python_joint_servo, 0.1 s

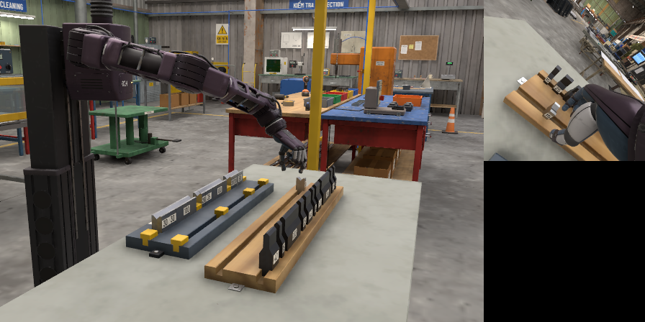R joints 80 17 -106 65 50 -60 84, 639 -72 91, -2 0 -100, 96 -28 -2, 24, tips 13 14 104, 13 65 105, 5 36 62, -8 34 56, -17 33 50. Torso joints 775. Base. Camera 626 -1378 404, -10 97 -22, 99 11 2
arm.servo_j([1.396, 0.293, -1.847, 1.142, 0.879, -1.045, 1.460])
arm.gripper.move(0.024)
arm.move_thumb(0.013, 0.014, 0.104)
arm.move_index(0.013, 0.065, 0.105)
arm.move_middle(0.005, 0.036, 0.062)
arm.move_ring(-0.008, 0.034, 0.056)
arm.move_little(-0.017, 0.033, 0.050)
torso.move(0.775)
base.move(0.000, 0.000, 0.000)

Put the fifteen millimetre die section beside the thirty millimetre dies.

arm.servo_j([1.366, 0.213, -1.825, 0.944, 0.912, -0.976, 1.356])
arm.move_little(-0.018, 0.033, 0.050)
base.move(0.000, 0.000, 0.001)
